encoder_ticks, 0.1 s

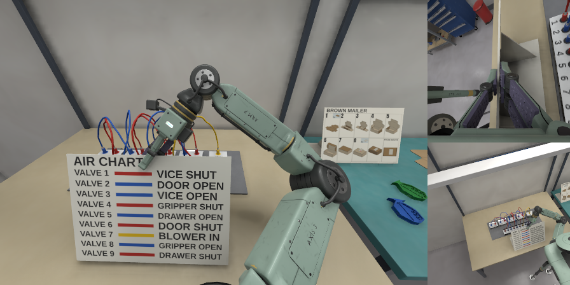R joints 47 94 -54 112 -36 88 0, 521 183 258, -40 61 -69, 87 2 -49, 3. Torso joints 618. Base. Camera 244 3 515, 82 2 -57, 3 -100 0
2582,3114,1434,3321,1635,3054,2051,3,618,0,0,2048

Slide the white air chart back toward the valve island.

2583,3108,1428,3326,1633,3053,2050,0,618,0,0,2048
